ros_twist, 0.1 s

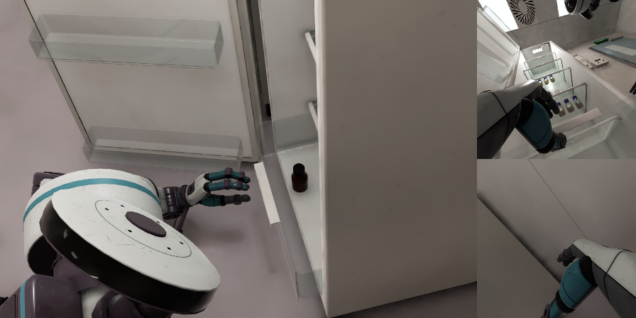R 855 -106 443, 7 95 -30, 100 -6 6, 119, tips 21 -14 152, 30 130 154, 6 130 155. L 452 579 246, 96 -29 -7, -7 2 -100, 46, tips 21 -25 153, 30 -91 155, 6 -91 154. Camera 396 -471 1829, 3 59 -81, 97 -21 -11

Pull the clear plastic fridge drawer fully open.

right_twist: {linear: {x: 0.000, y: 0.001, z: 0.000}, angular: {x: 0.00, y: 0.00, z: 0.00}}
right_gripper: {position: 0.119}
right_thumb: {thumb_x: 0.000, thumb_y: 0.000, thumb_z: 0.000}
right_index: {index_x: 0.000, index_y: 0.000, index_z: 0.000}
right_middle: {middle_x: 0.000, middle_y: 0.000, middle_z: 0.000}
left_twist: {linear: {x: 0.106, y: 0.001, z: -0.002}, angular: {x: 0.00, y: 0.00, z: 0.00}}
left_gripper: {position: 0.046}
left_thumb: {thumb_x: 0.000, thumb_y: 0.000, thumb_z: 0.000}
left_index: {index_x: 0.000, index_y: 0.000, index_z: 0.000}
left_middle: {middle_x: 0.000, middle_y: 0.000, middle_z: 0.000}
